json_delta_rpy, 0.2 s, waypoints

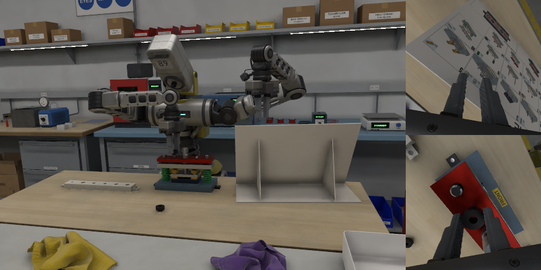R 295 43 152, 0 0 -100, -95 32 0, 29. L 333 395 296, 0 0 -100, -66 75 0, 19. Base. Camera 1564 522 467, -95 -27 -19, -26 96 -4

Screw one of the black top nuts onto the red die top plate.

{"right": {"position": {"x": 0.0, "y": 0.0, "z": -4.0}, "grip": 0.00}, "base": {"forward": -0.1, "left": 0.0, "turn_left": 0.0}}
